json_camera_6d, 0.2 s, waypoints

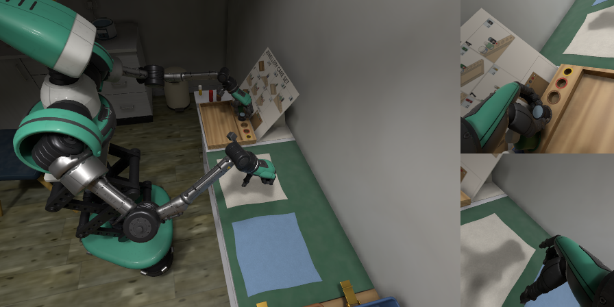R 107 97 884, -4 65 76, 94 -22 24, 72, tips 15 -12 123, 15 105 124, 6 44 75, -10 40 66, -22 39 60. L 61 -196 1230, -2 66 76, -95 -24 18, 24, tips 15 -26 124, 23 -65 125, 5 -65 125, -10 -43 56, -22 -42 51. Base. Camera 863, 5 -65 -76
{"right": {"position": [0.107, 0.097, 0.884], "rotation": [-0.327, -0.724, 0.608, 0.944, -0.222, 0.243], "gripper": 0.072, "thumb": [0.015, -0.012, 0.123], "index": [0.015, 0.105, 0.124], "middle": [0.006, 0.044, 0.075], "ring": [-0.010, 0.040, 0.066], "little": [-0.022, 0.039, 0.060]}, "left": {"position": [0.061, -0.196, 1.230], "rotation": [-0.300, 0.716, -0.630, -0.954, -0.240, 0.181], "gripper": 0.024, "thumb": [0.015, -0.026, 0.124], "index": [0.023, -0.065, 0.125], "middle": [0.005, -0.065, 0.125], "ring": [-0.010, -0.043, 0.056], "little": [-0.022, -0.042, 0.051]}, "base": [0.000, 0.000, 0.000]}

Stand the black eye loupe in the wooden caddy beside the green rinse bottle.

{"right": {"position": [0.107, 0.097, 0.884], "rotation": [-0.327, -0.724, 0.608, 0.944, -0.222, 0.243], "gripper": 0.072, "thumb": [0.015, -0.012, 0.123], "index": [0.015, 0.106, 0.124], "middle": [0.006, 0.043, 0.075], "ring": [-0.010, 0.040, 0.066], "little": [-0.021, 0.039, 0.060]}, "left": {"position": [0.061, -0.196, 1.230], "rotation": [-0.323, 0.710, -0.626, -0.946, -0.257, 0.196], "gripper": 0.011, "thumb": [0.015, -0.029, 0.123], "index": [0.023, -0.064, 0.124], "middle": [0.005, -0.064, 0.124], "ring": [-0.010, -0.043, 0.056], "little": [-0.021, -0.042, 0.051]}, "base": [0.000, 0.000, 0.000]}
